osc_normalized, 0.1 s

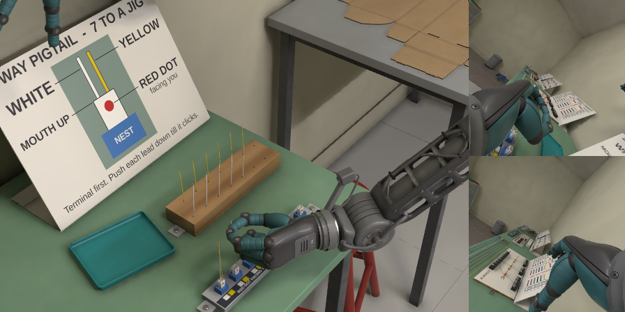R 517 -79 404, 40 7 -91, 90 15 41, 96, tips 15 -12 123, 21 106 124, 4 106 125, -13 107 122. L 354 184 129, 50 -86 -8, -86 -49 -13, 0, tips 18 -40 106, 20 -51 108, 6 -44 63, -10 -42 57. Base. Camera 830 818 941, -47 -61 -64, -79 62 -1

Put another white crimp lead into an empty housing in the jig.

[0.000, 0.000, 0.000, 0.000, 0.000, 0.000, -1.00, 0.000, 0.000, 0.000, 0.000, 0.000, 0.000, 0.000, 0.000, 0.000, 0.000, 0.000, 0.000, 0.007, -0.003, -0.008, 0.000, 0.000, 0.000, 1.00, 0.000, 0.000, 0.000, 0.000, 0.000, 0.000, 0.000, 0.000, 0.000, 0.000, 0.000, 0.000, 0.000, 0.000, 0.000]
